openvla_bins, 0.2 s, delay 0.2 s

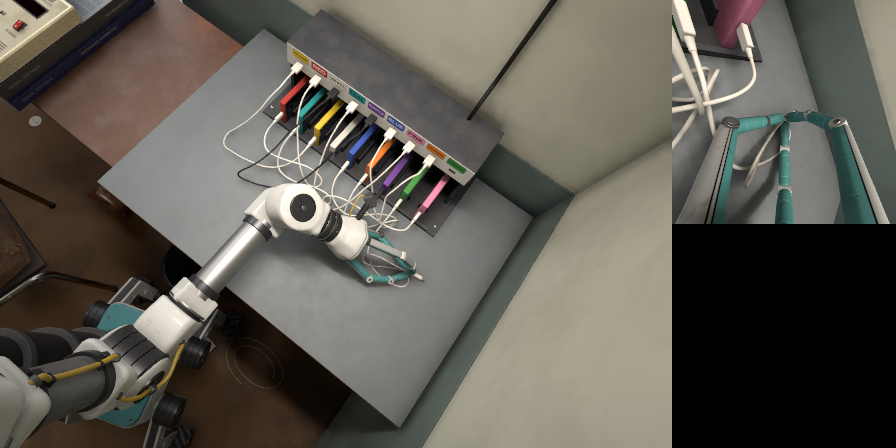R 146 96 854, 75 43 50, 3 73 -68, 3, tips 0 -6 200, 9 6 199, -6 5 200. Base. Camera 841, 8 -31 -95

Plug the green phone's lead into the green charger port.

128 127 125 128 128 128 0 128 128 128 128 128 128 128 128 128 128 128 128
